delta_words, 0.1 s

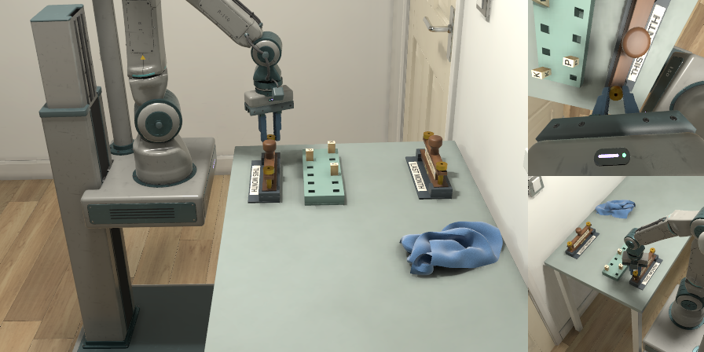R -15 733 1603, 0 100 0, -94 0 -34, 23. Camera 1594, -2 47 88, 100 4 0

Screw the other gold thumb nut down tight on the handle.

R right 1 away 1 cw 33 close 23
